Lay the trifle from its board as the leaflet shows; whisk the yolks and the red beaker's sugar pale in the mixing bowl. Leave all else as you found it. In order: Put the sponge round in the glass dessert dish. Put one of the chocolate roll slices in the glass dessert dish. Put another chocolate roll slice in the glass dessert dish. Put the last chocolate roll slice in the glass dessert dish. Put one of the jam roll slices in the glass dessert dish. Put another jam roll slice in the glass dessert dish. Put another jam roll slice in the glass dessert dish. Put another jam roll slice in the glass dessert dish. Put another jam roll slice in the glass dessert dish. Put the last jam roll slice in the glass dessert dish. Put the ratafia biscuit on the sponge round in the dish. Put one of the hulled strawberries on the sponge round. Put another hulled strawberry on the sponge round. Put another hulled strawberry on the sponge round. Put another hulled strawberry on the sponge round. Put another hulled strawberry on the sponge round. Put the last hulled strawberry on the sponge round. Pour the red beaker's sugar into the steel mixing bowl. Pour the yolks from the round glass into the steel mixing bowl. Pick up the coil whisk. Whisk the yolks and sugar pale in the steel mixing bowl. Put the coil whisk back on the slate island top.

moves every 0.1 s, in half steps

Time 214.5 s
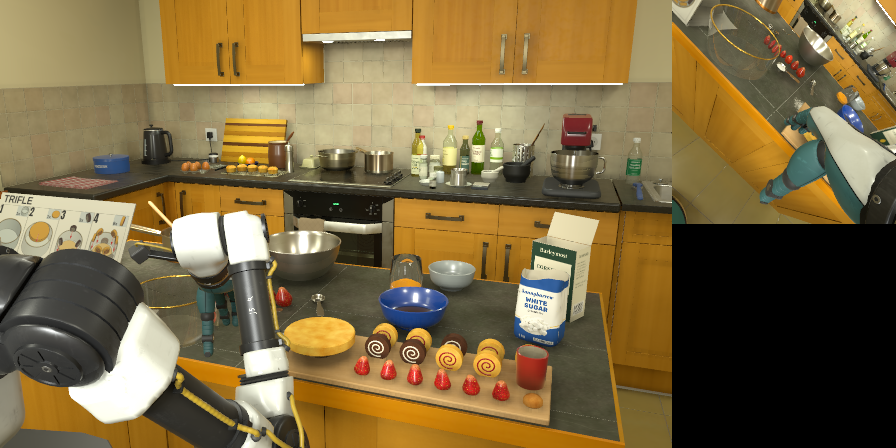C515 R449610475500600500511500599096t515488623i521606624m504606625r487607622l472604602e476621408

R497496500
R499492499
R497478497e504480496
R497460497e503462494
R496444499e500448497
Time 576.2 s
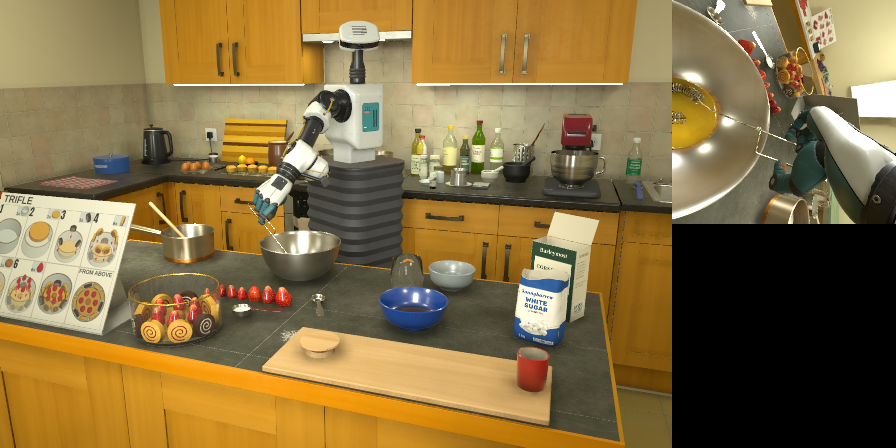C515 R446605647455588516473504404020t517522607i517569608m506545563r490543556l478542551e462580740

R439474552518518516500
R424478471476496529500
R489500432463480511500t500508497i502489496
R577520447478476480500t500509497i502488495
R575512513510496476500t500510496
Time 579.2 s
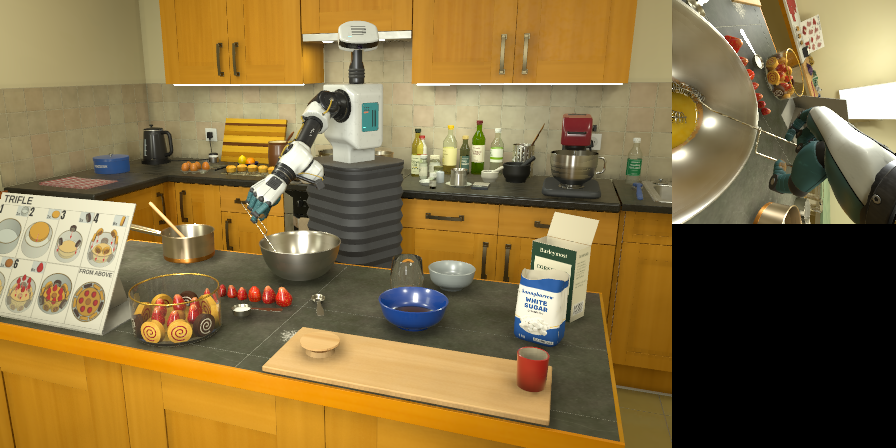C515 R445605641452588504478493403020t517522607i517569608m506545563r490543556l478542551e461580741

R525496574537518486500
R460480582538526507500
R422474509498508524500
R451486444467486521500
R540510435468476493500t500509496i502489495
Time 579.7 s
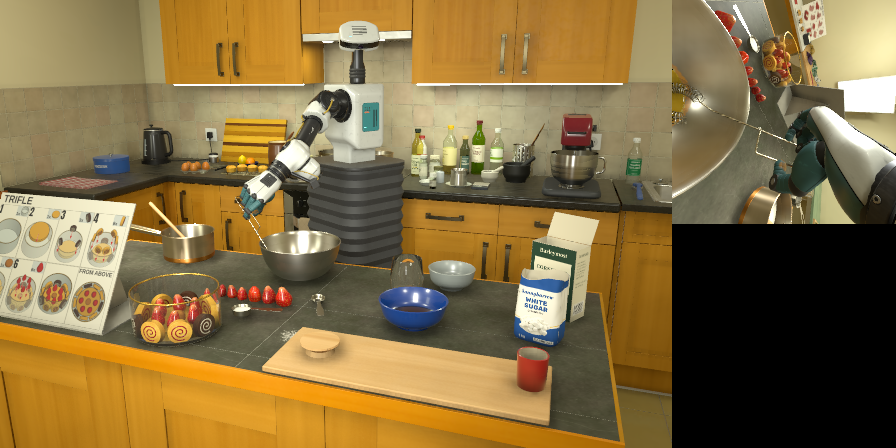C515 R437603644446584509473493404020t517522607i517569608m506545563r490543556l478542551e458579741

R581518468487482479500t500510496i502488495
R534500517509502492500t500508497i502489496
R478484544518514504500t500509496i502489495
R470484535513512504500t500510496i502488495
Rt500508496i502489495
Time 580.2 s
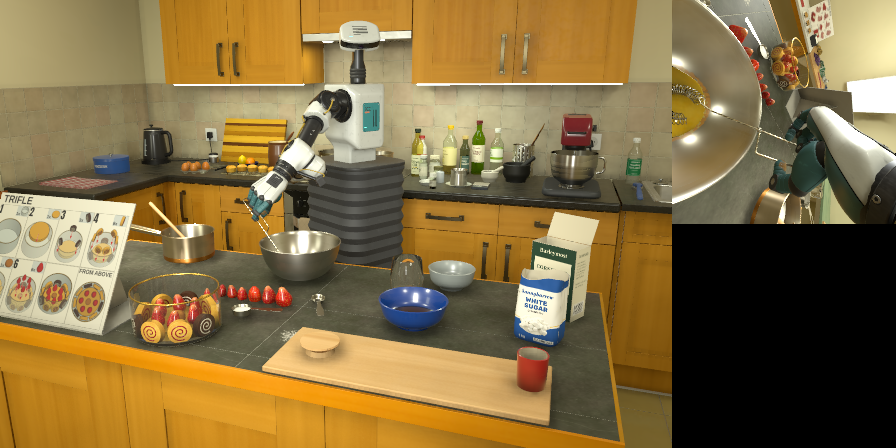C515 R442603647451586514472500404020t517522607i517569608m506545563r490543556l478542551e460580740

Rt499505498i501493497m500500499
Rt499503498i501494497
hold
Rt500503498
hold
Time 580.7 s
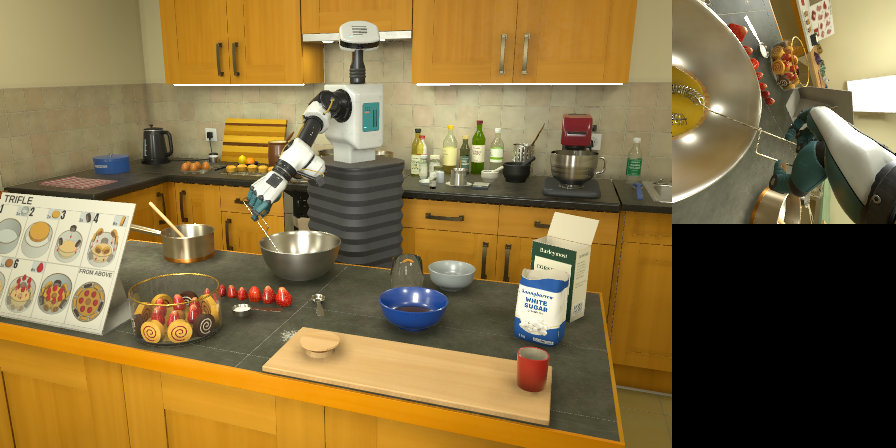C515 R442603647451586515471500404020t517522607i517570608m506545562r490543556l478542551e460580740

hold
R503498537518508496500
R501496558528514495500
R472488514504504510500t499504498i501493498
R451484450469488525500t499505498i501492497m500500501
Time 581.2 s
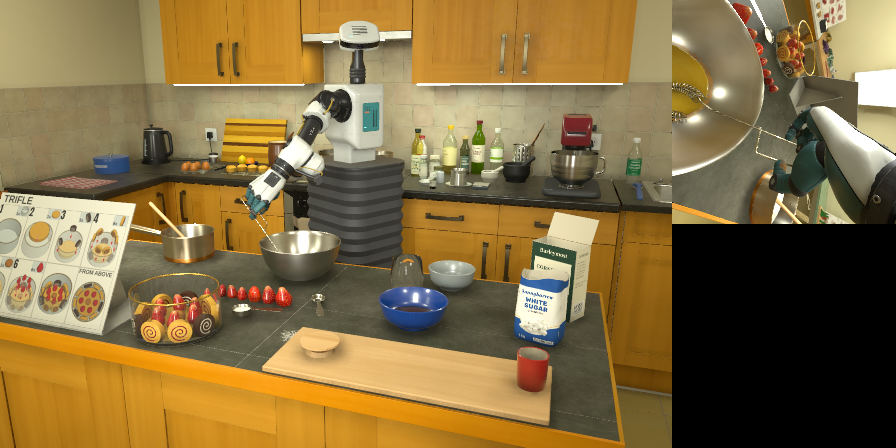C515 R438603650449583521468504405020t517522607i517570608m506545562r490543556l478542551e459579740

R508502428462478507500t499504498i501493498
R580520453479478479500t500505498i501492497
R566512522513500476500t500506497i501491496
R503490589544524490500t500508497i502489496
R446476565528520512500t500509496i502488495
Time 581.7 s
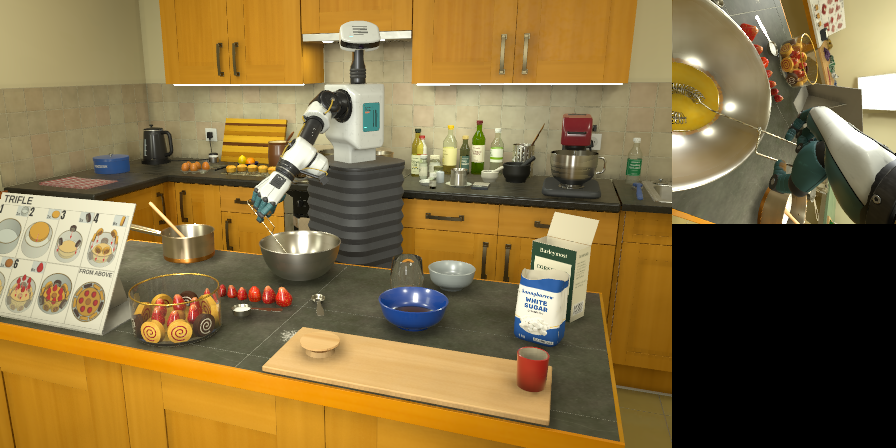C515 R444604652455586524468510406020t517522607i517570608m506545563r490543556l478542551e461580740

R421476482483500528500t500510496
R474494433463482517500t500509496
R567518440470474484500
R581516499503492475500t501510496
R525496574537520486500
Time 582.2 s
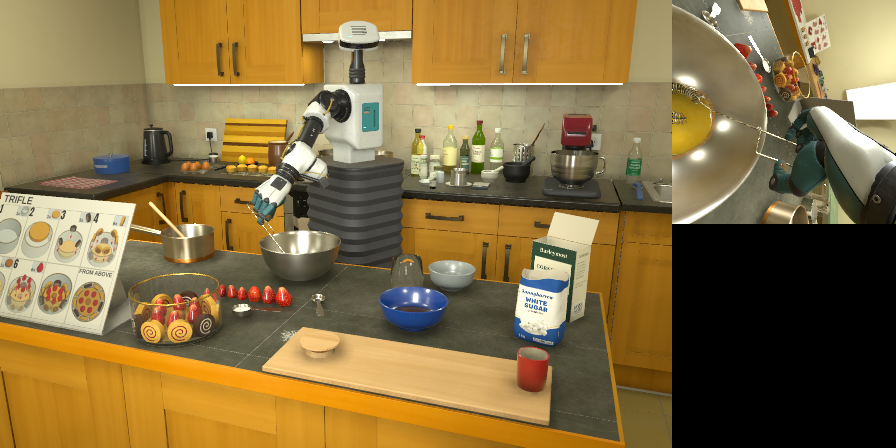C515 R446605644454588511475499403020t517522607i517570608m506545563r490543556l478542551e462581741

R461480580537526506500
R425474509498508524500
R452486446469486522500
R542510434468474493500t500509497i502489496
R584520479493484476500t500510496i502488495
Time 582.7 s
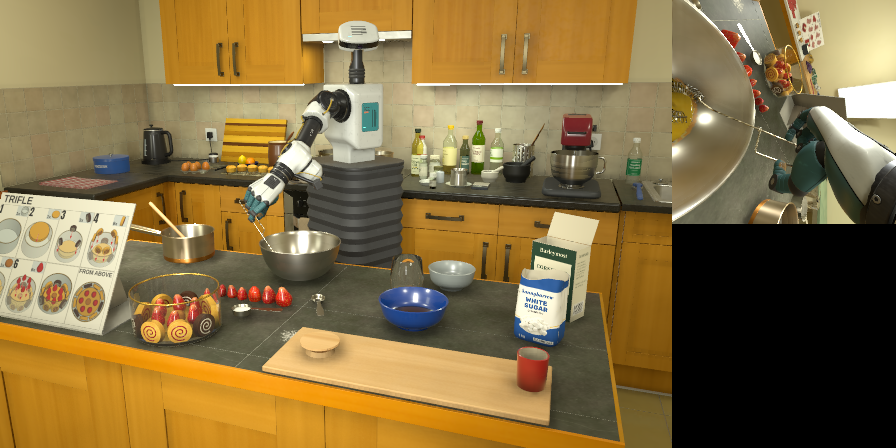C515 R443605641451587505478493403020t517522607i517569608m506545563r490543556l478542551e460580741

R543502553527512482500
R479484590544528499500
R432476533511514520500
R432482460473492527500
R509504432465478504500t500508497i502490496
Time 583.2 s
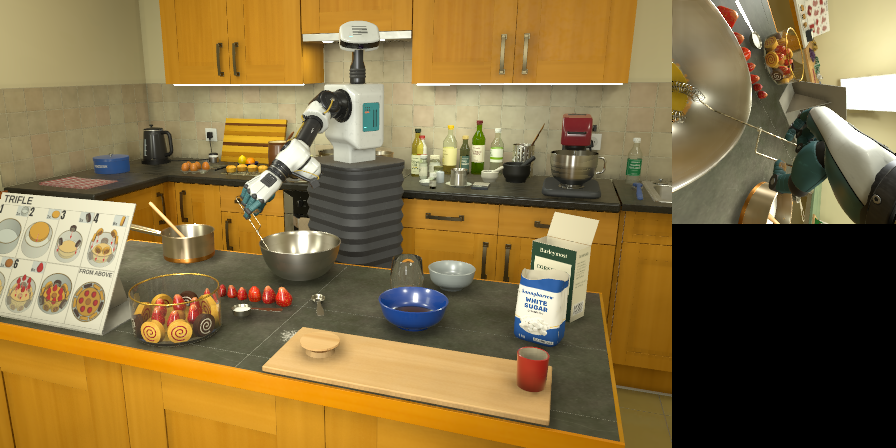C515 R436602645445583512472495404020t517522607i517570608m506545563r490543556l478542551e458579741

R582518458482478479500t500509496i502489495
R563508530517502478500t500510496i502488495
R496488590544526493500
R442476555523520514500
R422476475481498530500
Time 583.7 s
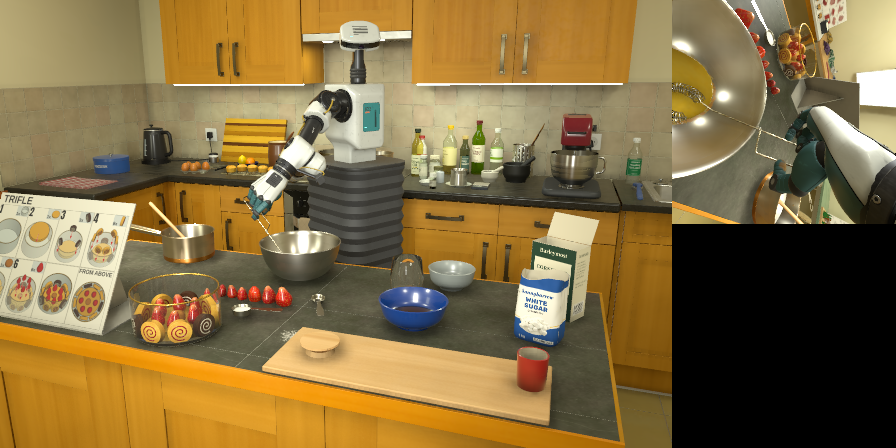C515 R439603651450584522468505406020t517522607i517570608m506545563r490543556l478542551e460579740

R484496435465480512500t500509496i502489495
R571518441473474481500
R578516508506494475500t500510496i502488495
R516494582540522489500
R454478576534526509500
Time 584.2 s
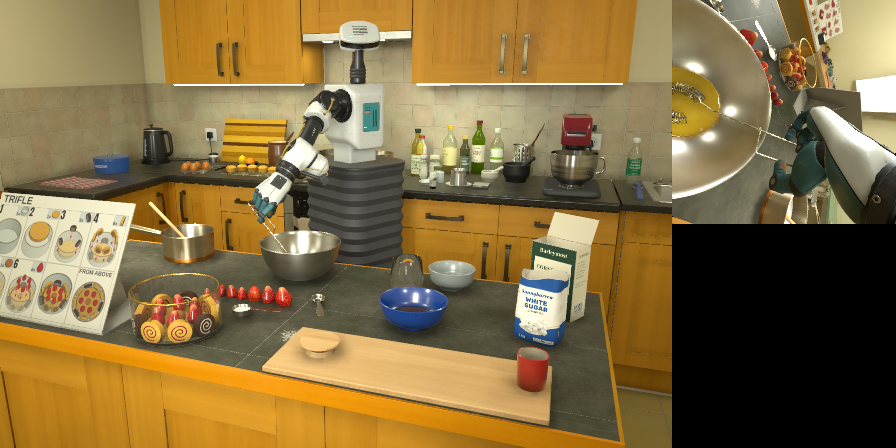C515 R445604651455586522469508405020t517522607i517570608m506545563r490543556l478542551e461580740

R421474499493506527500
R458488443466484520500
R550514437469474491500t500509497i502489496
R584518485496486476500t500510496i502488495
R539502560531514483500
